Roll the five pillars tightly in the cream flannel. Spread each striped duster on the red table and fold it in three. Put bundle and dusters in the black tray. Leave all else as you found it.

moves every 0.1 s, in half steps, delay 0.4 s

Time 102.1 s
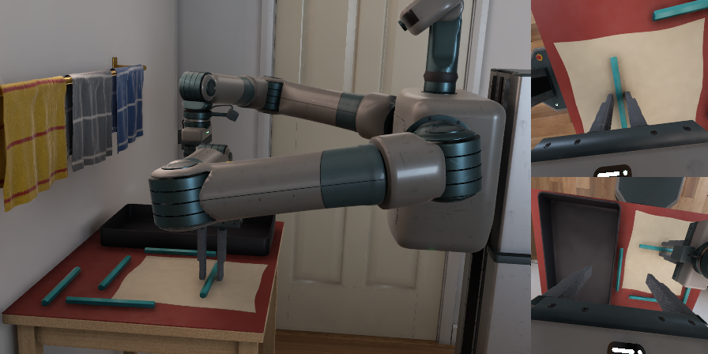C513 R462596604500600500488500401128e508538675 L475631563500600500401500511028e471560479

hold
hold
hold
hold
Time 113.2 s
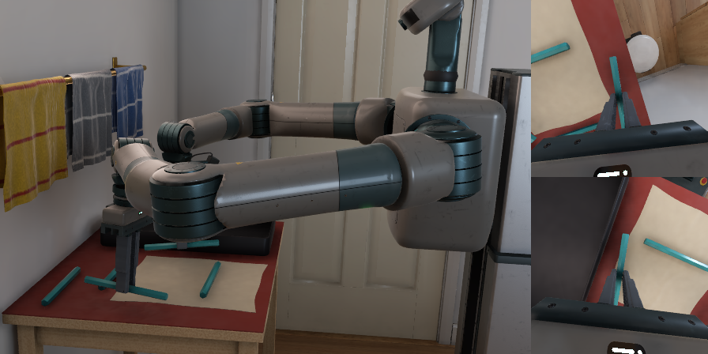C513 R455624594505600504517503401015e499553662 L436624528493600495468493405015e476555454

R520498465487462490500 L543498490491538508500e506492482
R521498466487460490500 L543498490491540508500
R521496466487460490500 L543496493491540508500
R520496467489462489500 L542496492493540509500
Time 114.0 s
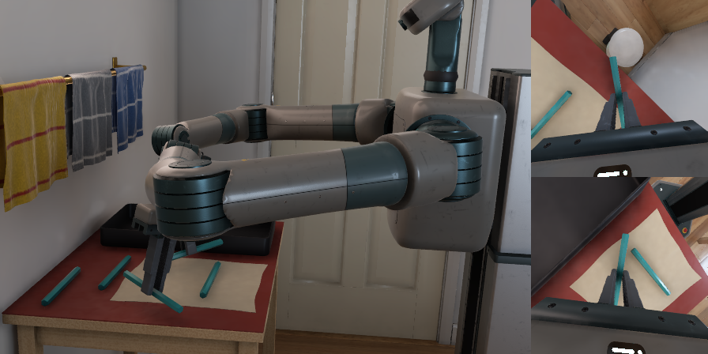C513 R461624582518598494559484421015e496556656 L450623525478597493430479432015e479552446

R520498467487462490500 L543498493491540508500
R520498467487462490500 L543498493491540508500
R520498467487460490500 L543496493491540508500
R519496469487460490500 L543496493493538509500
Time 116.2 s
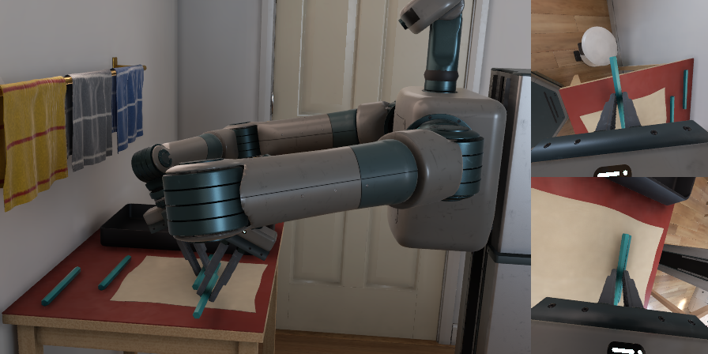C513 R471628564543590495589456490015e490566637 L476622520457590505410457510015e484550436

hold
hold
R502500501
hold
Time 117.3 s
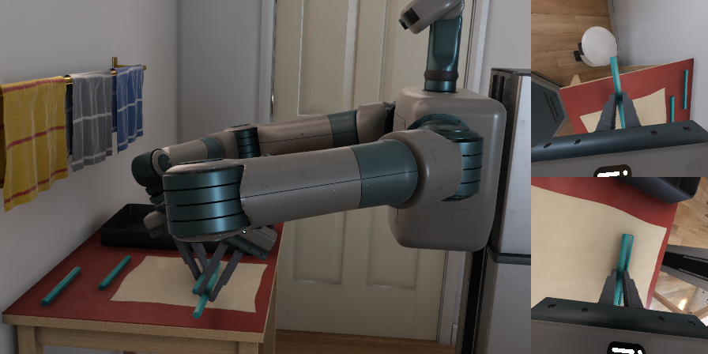C513 R471630564543590495589456490015e490567637 L475622520457590505410457510015e484550436

hold
R503498500500500500510
R503498500500500500505e496494495
hold
hold
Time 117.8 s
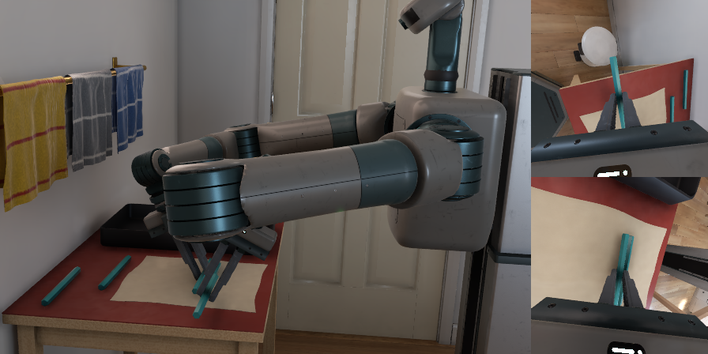C513 R471630564543590495589456490015e490567637 L476622520457590505410457510015e484550436

hold
hold
hold
hold
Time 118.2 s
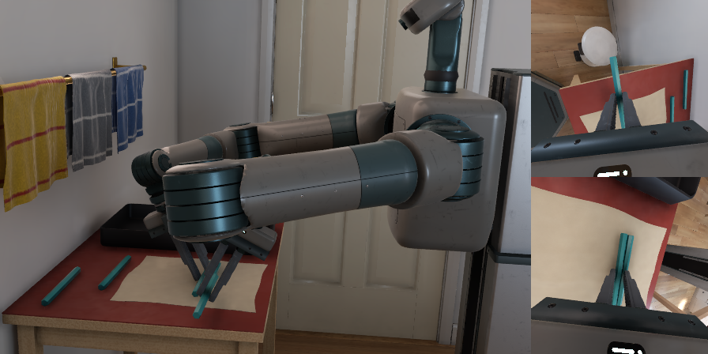C513 R471630564543590495589456490020e490567637 L475622520457590505410457510015e484550436

R498490503
R493480502
R488468503
R483460502
R483462502
R488468503
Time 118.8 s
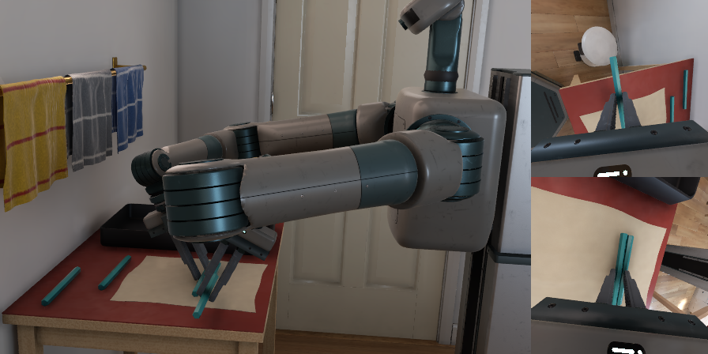C513 R471629564543590495589456490020e490566637 L475622520457590505410457510015e484550436

hold
hold
R502496501
hold
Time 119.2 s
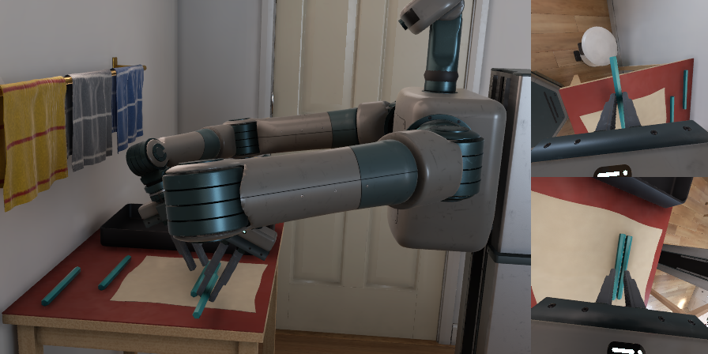C513 R468624564543590495589456490020e489563636 L475622520457590505410457510015e484550436

hold
R493496515501500506500
R484494531501500511500
R471490551501500518500
R460486565503500522500 L504498505
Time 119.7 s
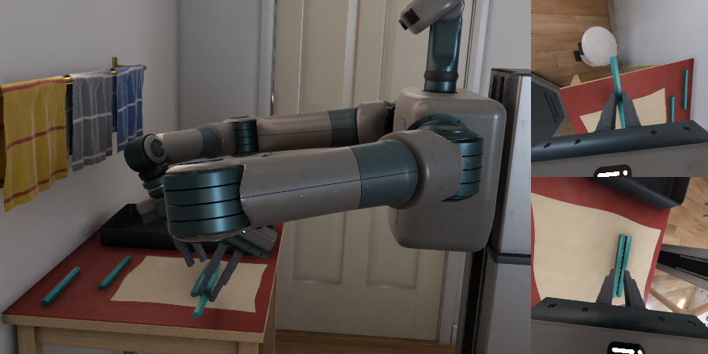C513 R467622564543590495589456490020e489562636 L476622520457590505410457510015e484550436

R455484574503500525500 L505498516
R453482577504500528500e521472562 L506498532
R452482579502500530500e522472563 L506500551
R452484579502500530500e525476562 L507500566
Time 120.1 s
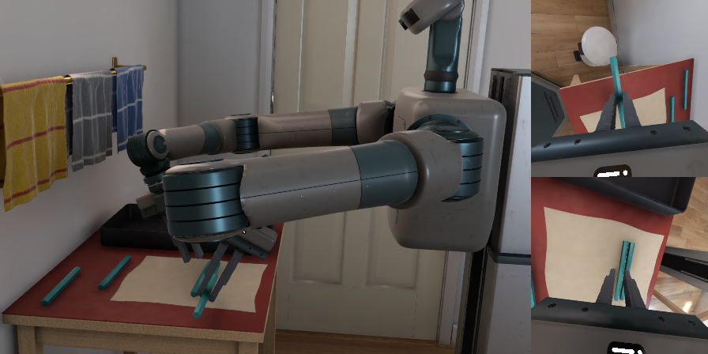C513 R463621571536593496593464489020e490560642 L476622520457590505410457510015e484550436

R451484576504500528500e526478558 L508502577
R451486573504500528504 L509502580
R449488566504500531500 L509502580
R446490560504500534503 L510500581
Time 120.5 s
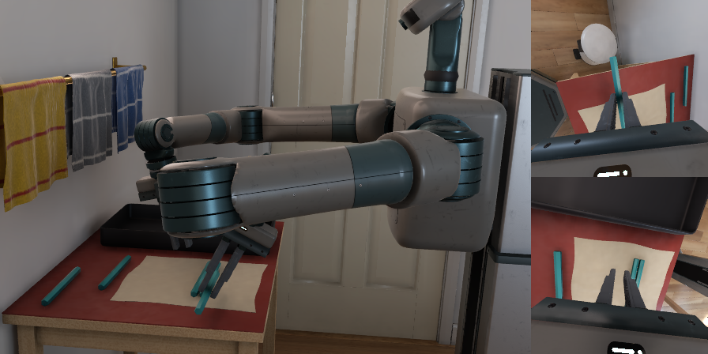C513 R456619582522597497597478489020e493556649 L476622525457590505410457510015e481550441

R446494554503500535500 L510500581502502501500
R445496548503500535500 L510500581
R454496540502500530500 L509502580
R464496530503500522500 L508504577e488502584
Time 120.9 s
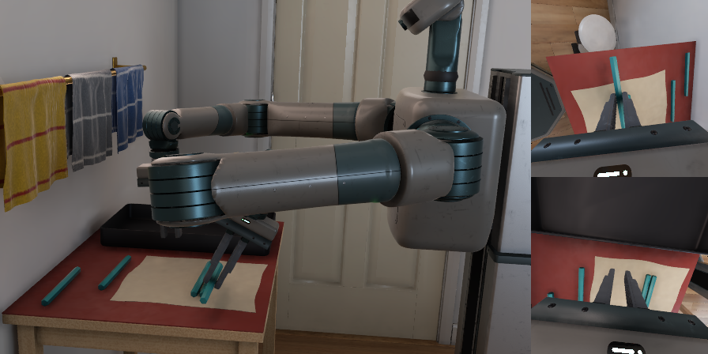C513 R447617594506600499599494488027e497553659 L477623539457590505410457510015e475552456

R479496517502500514500 L508508572e491506577
L505514562
R499498502 L501522544
R501498498502500501500 L497526523
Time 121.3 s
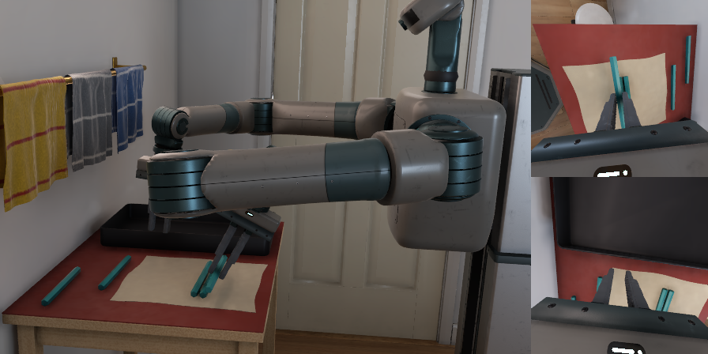C513 R438617602487599501599513489027e502552666 L479624552457590505411456510015e471554471

L498522509
L499516502
L501512498
L501510498
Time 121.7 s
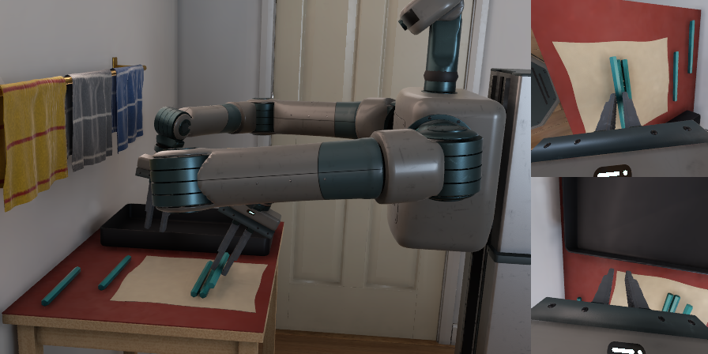C513 R436617604483598502598517489027e503552668 L479627562457590505411456510015e470556484

hold
hold
L503500500
hold
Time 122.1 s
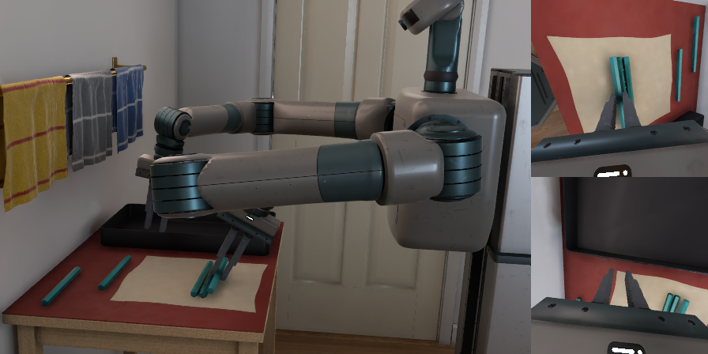C513 R436617604483598502598517489027e503552667 L479630563457590506411456510015e471558484

hold
L501498498
hold
R502498497
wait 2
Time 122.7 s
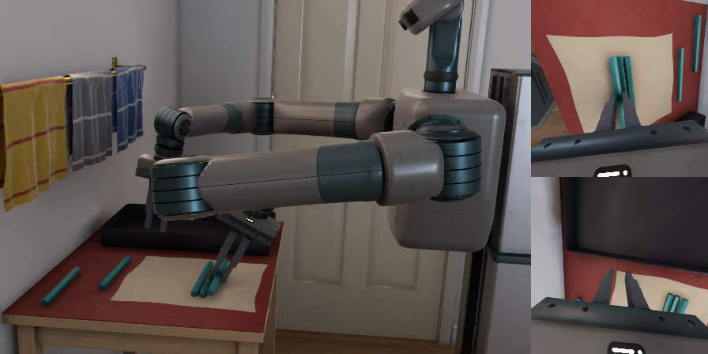C513 R436617603483598502598517489027e503552667 L479630563457590506411456510015e471558484

hold
R501498498 L501498498500500500510
L501498498500500500505
hold
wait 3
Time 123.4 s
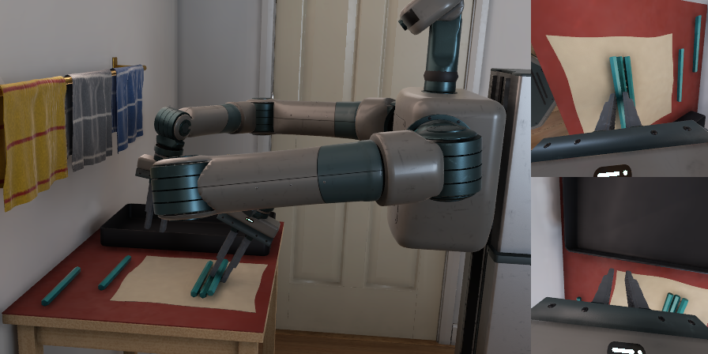C513 R436617603483598502598517489027e502552667 L479630563457590506411456510020e471558484

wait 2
L507490498
L511480499
L517468498
L520462497
L520462497
L515470497
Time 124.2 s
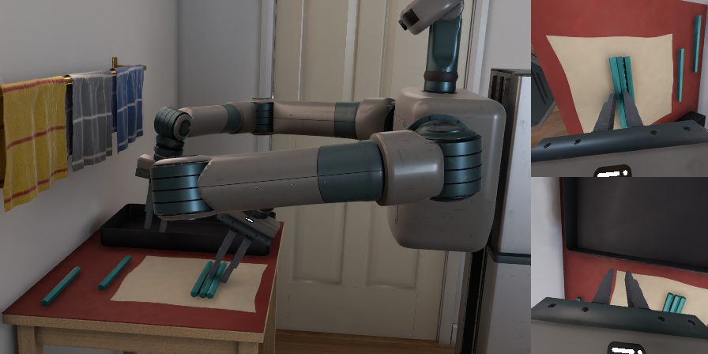C513 R436617603483598502598517489027e502552667 L479630563457590506411456510020e471558484

L510480497
hold
hold
L503498500
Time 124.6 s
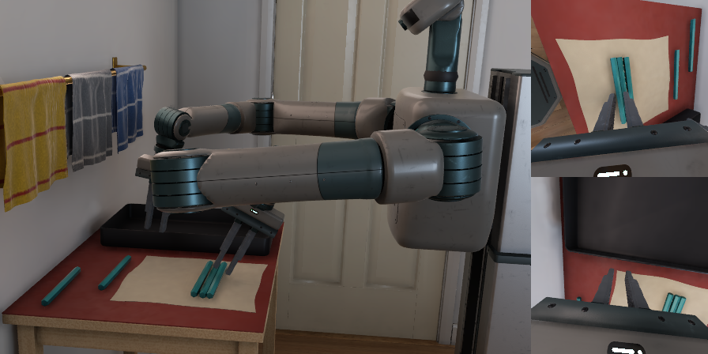C513 R436617603483598502598517489027e502552667 L481625562457590506411456510020e470555485

hold
hold
L487492490499500502500
L471486482499500504500
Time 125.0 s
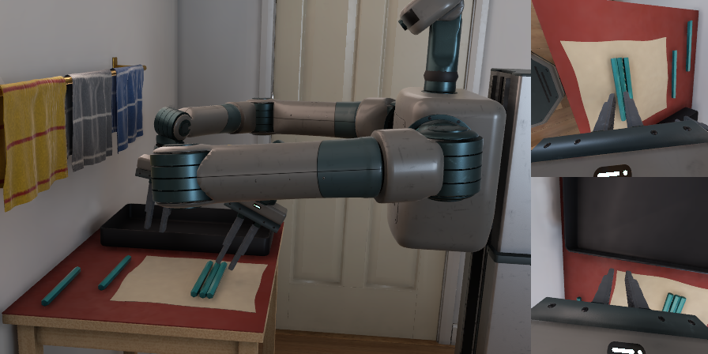C513 R436617603483598502598517489027e502552667 L482623562457590506411456511020e470554485

L448478472501500508500
L433472466501500511500
L422468460501500511500
L418466459501500511503
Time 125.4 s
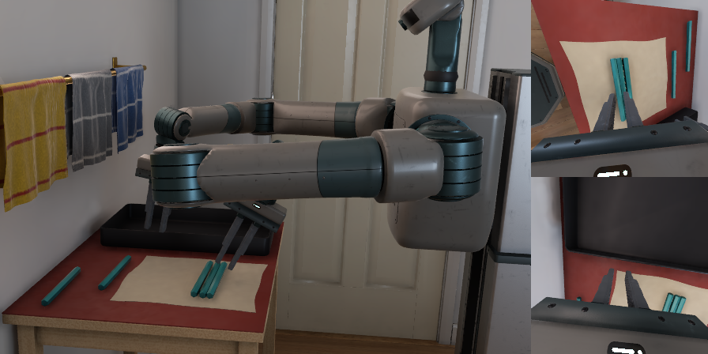C513 R436617603483598502598517489027e502552667 L481622562456590505411456511020e470554485

L415470462502500514500
L414476467502500514500e510478442
L411482471502500517500
L408486475502500517506
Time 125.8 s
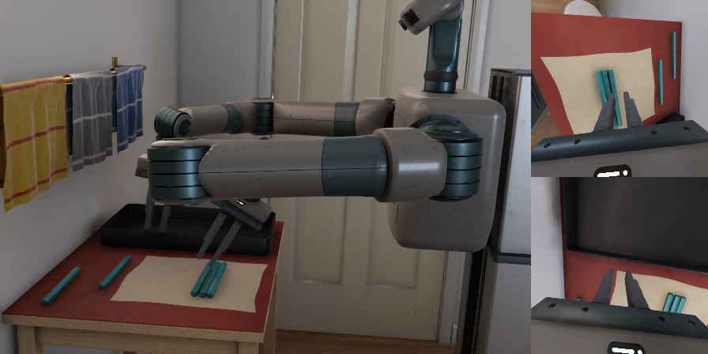C513 R436617603483598502598517489027e502552667 L470618556452587506413451510021e471550477

L406490478502500517500
L406492478502500517503
L405492479502500517500
L406492481502500517503
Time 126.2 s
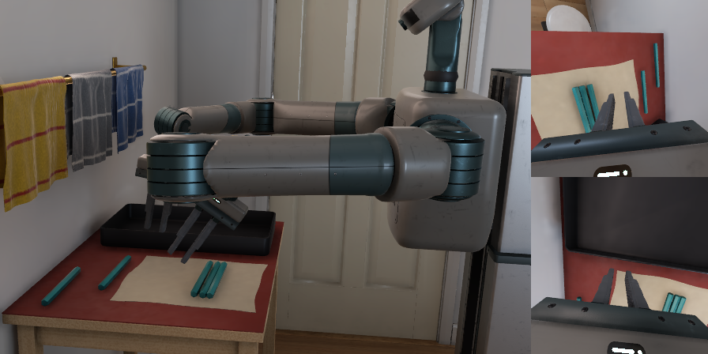C513 R436617603483598502598517489027e503552667 L453614551444582507418443510029e472546465

L406492481502500517500e507502478
L406492478502500517504e505502481
Re496504495 L405492479502500517500e505504484
Re498506496 L409492480502500517500e504510485
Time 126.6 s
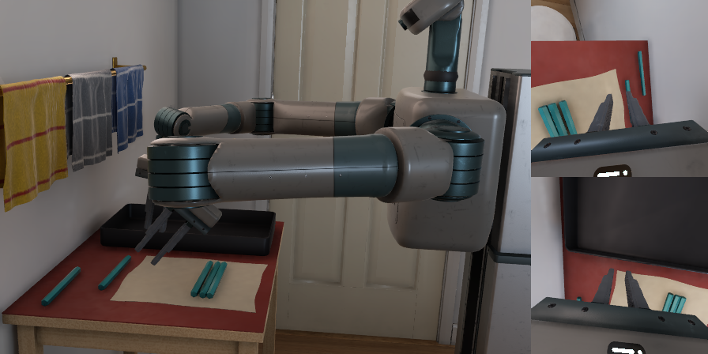C513 R436617603483598502598517489027e503552667 L437613548437577508424436509035e474546459

Re498496496 L422492483502500514500e501510488
L443494486501500511500e502508494
L468496493501500508500
L485496496
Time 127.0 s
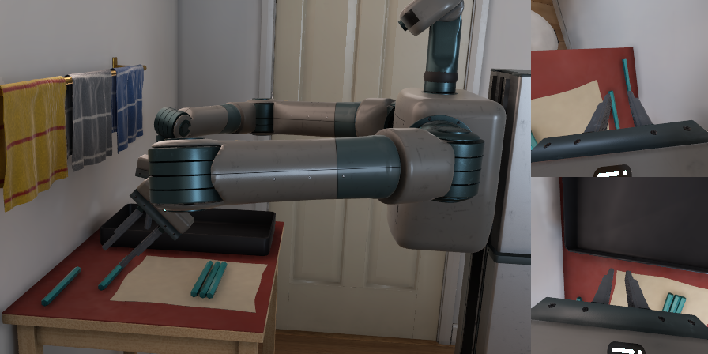C513 R436617603483598502598517489027e502552667 L421612544430571508430430508039e475547456

hold
hold
hold
L496504502499500494500
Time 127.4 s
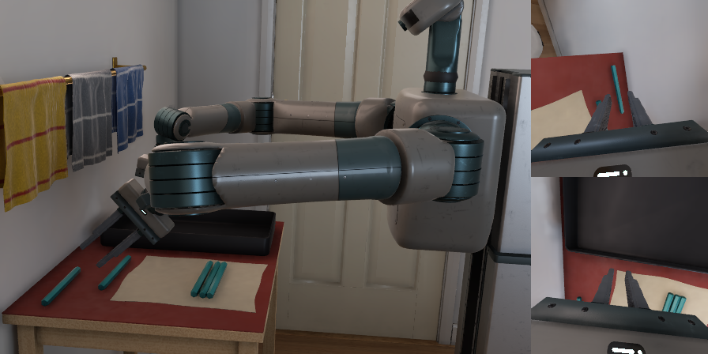C513 R436617603483598502598517489027e502552667 L414612543427568509433426508039e475547455

L491510505500500487497
L480514510497498480500
L473520512498498473500
L468522516498498470500
L468522516497498468495
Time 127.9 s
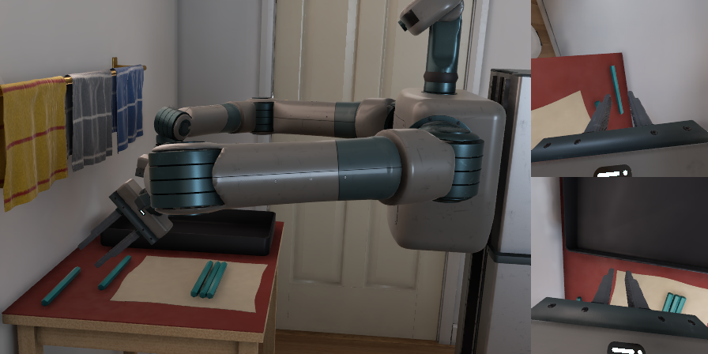C513 R436617603483598502598517489027e502552667 L413612543427568509432427508039e475547455

L469520517497496468500
L469522517496496469497
L471526515498498470500
L472530514499498472500
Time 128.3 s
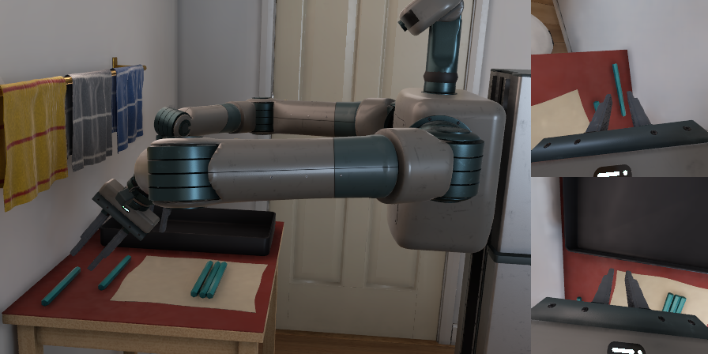C513 R436617603483598502598517489027e502552667 L407617545440580506421440508031e473546462

L473536509500498480500
L474540508
L479538504500500497500
L483530502
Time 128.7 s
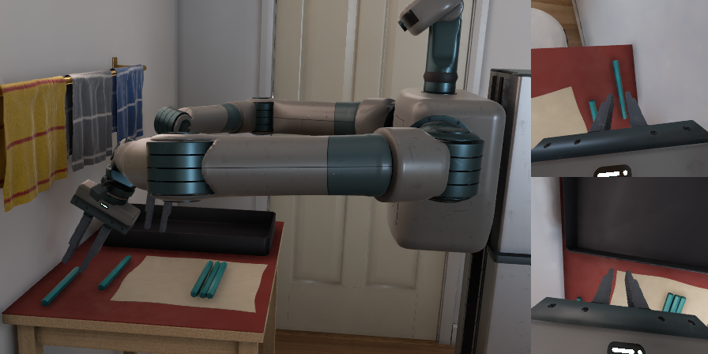C513 R436617603483598502598517489027e502552667 L403620548454589504412453508028e472546469

hold
L497508500
hold
L501500498
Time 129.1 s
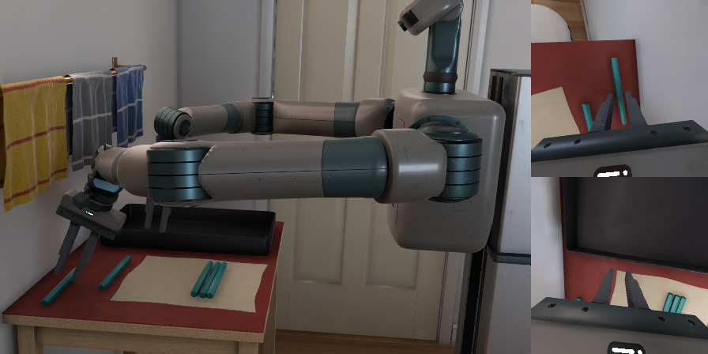C513 R436617603483598502598517489027e502552667 L398627549460592503409460507028e471551476

hold
hold
L501498498
L501500498e499496507
L498504499e499500512
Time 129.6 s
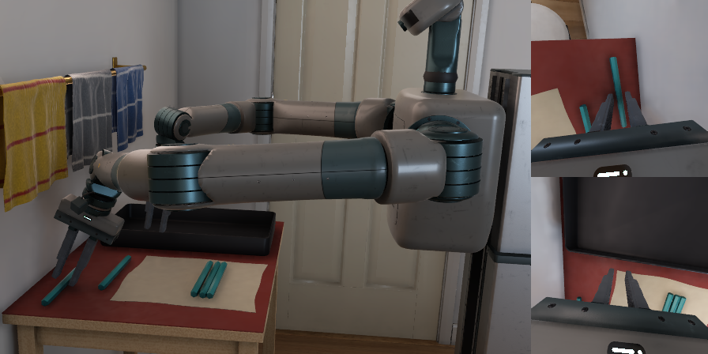C513 R436617603483598502598517489027e503552667 L397629549460591503409460507028e471552477

L498504499
L498506499
L498506499
L500506500
L499506502
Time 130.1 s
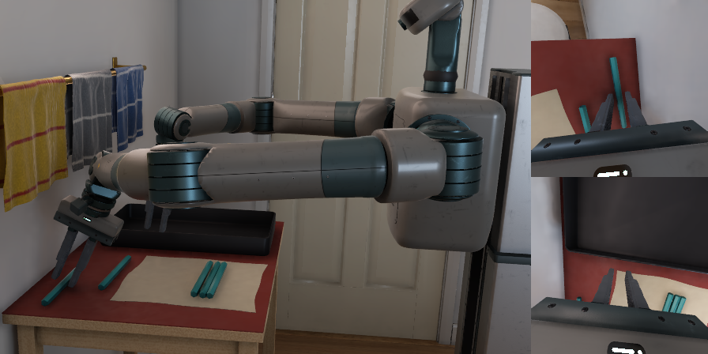C513 R436617603483598502598517489027e503551667 L397629549460591503409460507028e471551477

L500504500
L503498500
hold
hold
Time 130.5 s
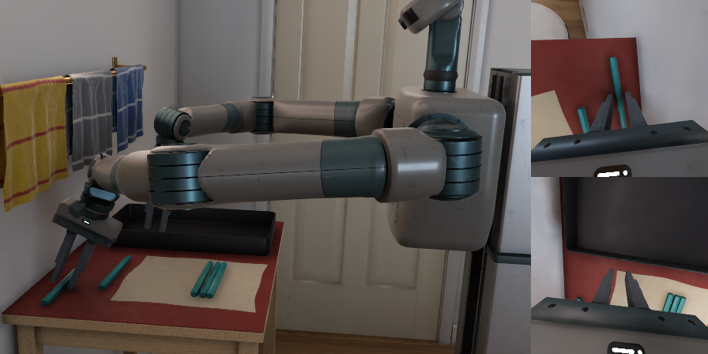C513 R436617603483598502598517489027e503551667 L396631549460591503409460507028e471552477

hold
hold
hold
L503498500500500497497
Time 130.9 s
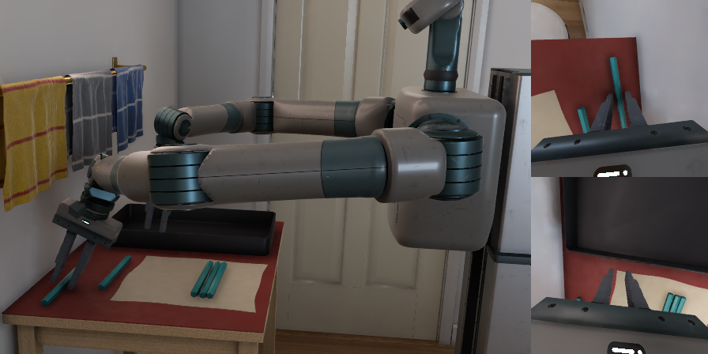C513 R436617603483598502598517489027e502551667 L396631549460591503409460507028e471552478

L502500501501500493495
L500502500500500490496
L500502500499500489500
L501502498499500492500
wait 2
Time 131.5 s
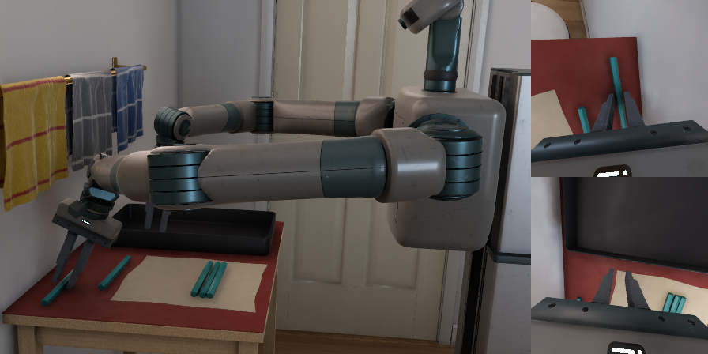C513 R436617603483598502598517489027e503551667 L396631549461592503408461507023e471552478

hold
L501498498500500500495
hold
L501498498500500500495
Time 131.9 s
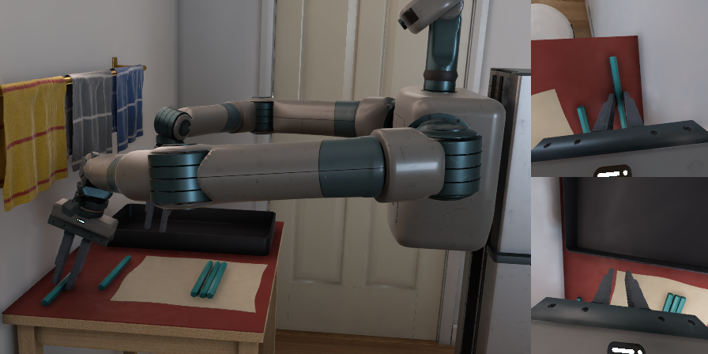C513 R436617603483598502598517489027e503551667 L396632550466594503406466508021e470553481

hold
L503498500500500500496
hold
L503498500500500500496
